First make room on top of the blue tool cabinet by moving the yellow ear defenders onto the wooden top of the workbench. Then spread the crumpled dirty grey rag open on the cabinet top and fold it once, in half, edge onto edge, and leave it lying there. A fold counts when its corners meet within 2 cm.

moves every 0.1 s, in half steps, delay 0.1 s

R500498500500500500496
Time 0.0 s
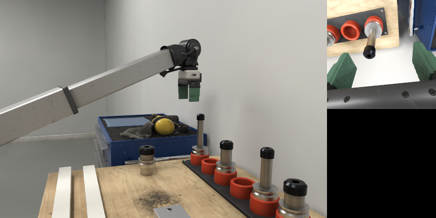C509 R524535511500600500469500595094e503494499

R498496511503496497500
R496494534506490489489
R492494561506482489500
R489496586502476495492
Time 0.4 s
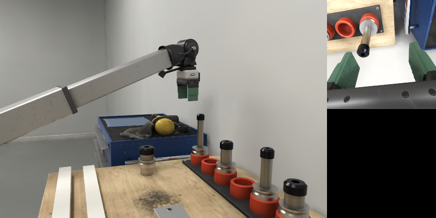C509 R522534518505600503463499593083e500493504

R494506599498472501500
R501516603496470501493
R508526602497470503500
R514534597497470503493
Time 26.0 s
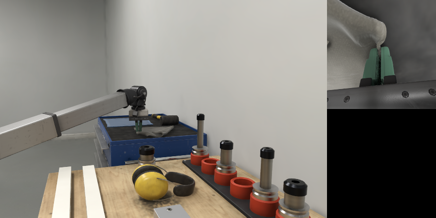C509 R468580583500600500401500486004e452536564

R503424503
R501420504
R501422504
R501436502
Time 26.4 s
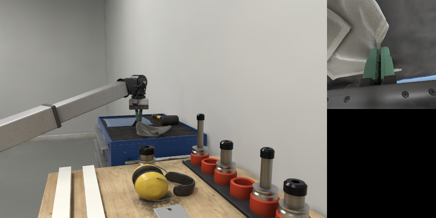C509 R468565584500600500401500486004e452522566

R503452501
R502474499
R501490497
hold
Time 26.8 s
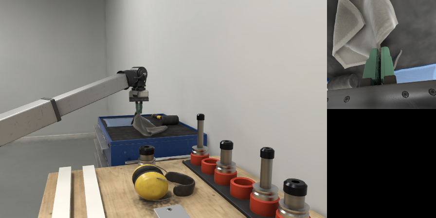C509 R469559584500600500401500486004e452516566

hold
hold
hold
hold
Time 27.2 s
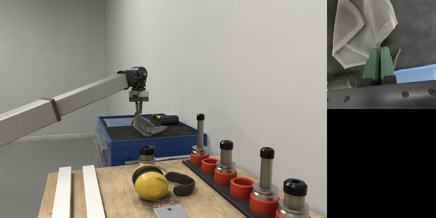C509 R469559584500600500401500486004e452516566

hold
hold
hold
hold
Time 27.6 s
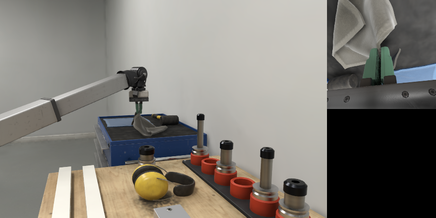C509 R469559584500600500401500486004e452516566

hold
hold
hold
hold
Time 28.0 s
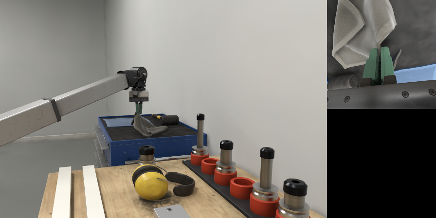C509 R469559584500600500401500486004e452516566

R501512504
R504528509
R507538517
R509538522
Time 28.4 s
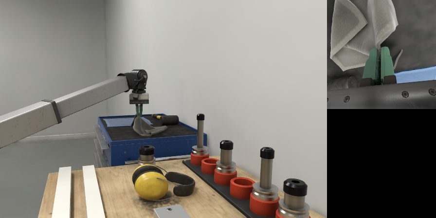C509 R469564586500600500401500486004e453521568

R509534529
R510530531
R511526528
R509520522
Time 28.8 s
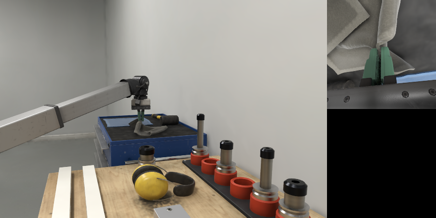C509 R471572593500600500401500486004e455527574

R504508511
R501500504
hold
hold
R503506501
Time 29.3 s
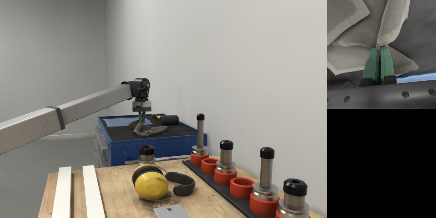C509 R471573595500600500401500486004e455529576

R504516505
R504520509
R503516507500500500520
R503508503
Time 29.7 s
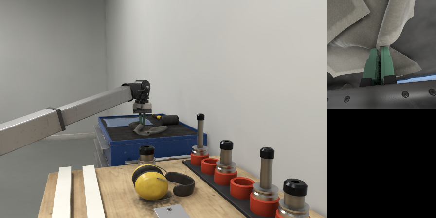C509 R472576596500600500401500486004e456532577

R502502499
hold
hold
hold
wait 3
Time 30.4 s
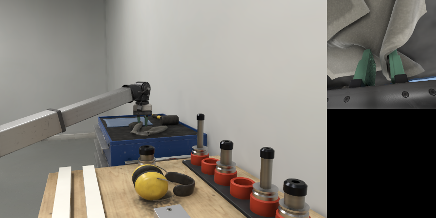C509 R472578597500600500401500486024e456533578

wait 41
R502496499500502500500
R501488497500508500500
R499478496501514502500
R498470494501522502500
R497466493500530500500
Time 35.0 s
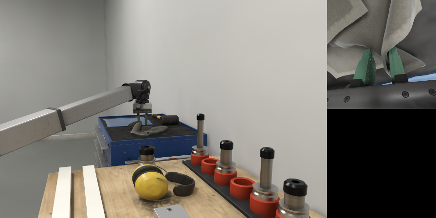C509 R472574596500600500400500496024e456530577

R493468488500534500500
R486474482500536500504
R482484475500536500500
R479492469500536500504
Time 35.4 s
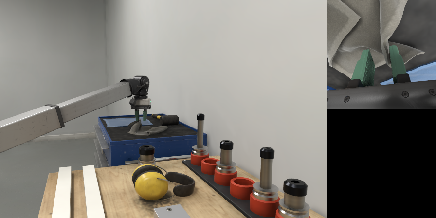C509 R469569593500600500402500521028e454525574

R478498466500534500500
R475502465500534500503
R474502465500534500500
R476502466500532500500
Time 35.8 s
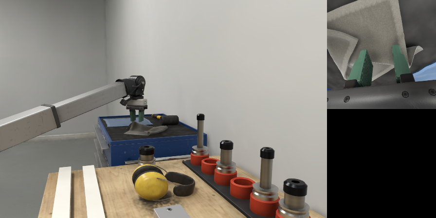C509 R464570586500600500410500544035e448526568

R483500472500524500500
R488500481500516500500
R496500489501510502500
hold
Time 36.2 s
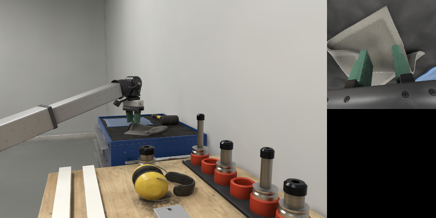C509 R462571582500600500417500556035e446527564

R501498497500500500500
hold
hold
R493500494500492500500
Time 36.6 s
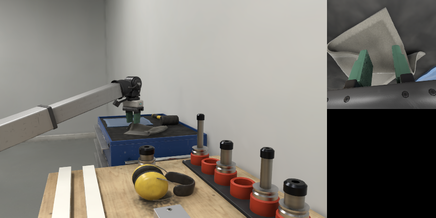C509 R462571582500600500417500556035e446527564

R485504489500484500500
R474508482500476500500
R470512477500470500500
R467516476500466500500
